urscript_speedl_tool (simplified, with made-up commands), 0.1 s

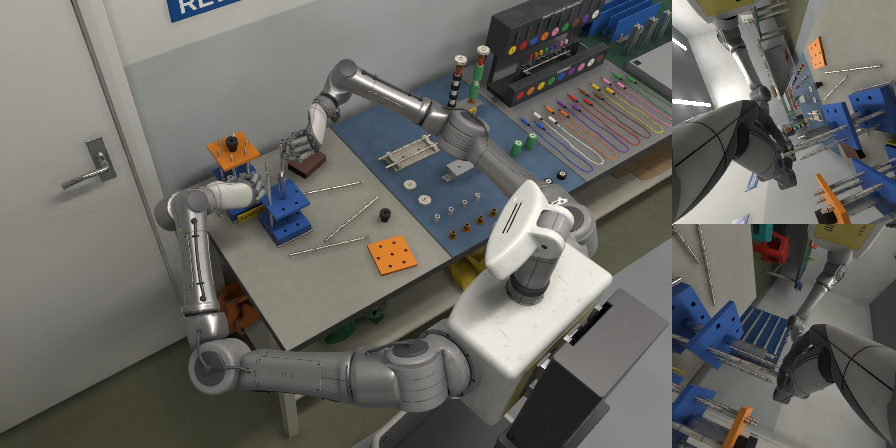R -129 1112 1128, -90 34 -27, 29 0 -96, 0, tips 18 43 123, 21 59 124, 7 49 68, -11 46 61. L -202 1102 1023, 12 34 93, -99 1 12, 8, tips 17 -33 122, 18 -69 124, 7 -46 80, -11 -43 71. Base. Camera 1362, 1 78 63, 100 -1 0

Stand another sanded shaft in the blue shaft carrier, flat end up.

right: speedl(in_tool([0.067, -0.001, 0.023, 0.00, 0.00, 0.00]), a=5)
right: rq_move(255)
right: set_thumb([0.010, 0.000, 0.003])
right: set_index([0.000, 0.000, 0.000])
right: set_middle([0.000, 0.000, 0.000])
right: set_ring([0.000, 0.000, 0.000])
left: speedl(in_tool([0.000, 0.000, 0.000, 0.00, 0.00, 0.00]), a=5)
left: rq_move(234)
left: set_thumb([0.000, 0.000, 0.000])
left: set_index([0.000, 0.000, 0.000])
left: set_middle([0.000, 0.000, 0.000])
left: set_ring([0.000, 0.000, 0.000])
set_base([0.000, 0.000, 0.00])
